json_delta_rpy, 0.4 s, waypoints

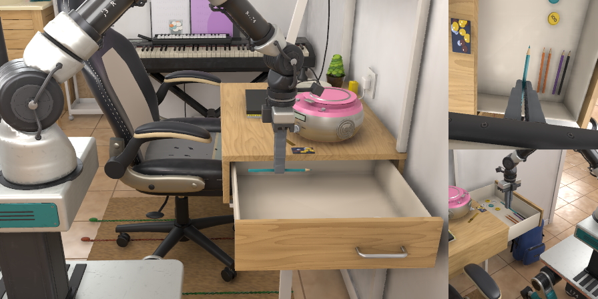R 515 220 148, 1 0 -100, -2 -100 0, 6. Camera 365 -874 701, 1 91 -42, 100 -2 -1

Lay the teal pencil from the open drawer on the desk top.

{"arm": {"position": {"x": -28.9, "y": 88.2, "z": 42.6}, "rotation": {"roll": -0.1, "pitch": 0.2, "yaw": -0.5}, "grip": 0.00}}
